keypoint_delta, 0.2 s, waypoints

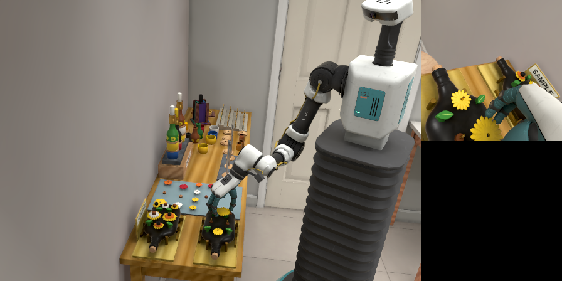R 76 868 1175, 0 100 0, -90 0 -44, 48, tips 15 14 124, 24 78 125, 6 78 125, -10 42 56, -22 42 51. Base. Camera 977, 2 45 89, 100 -4 0

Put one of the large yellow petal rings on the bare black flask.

R514507485488501493515501506t501509499i500495499m500496499r500500500l500500500 B500500500
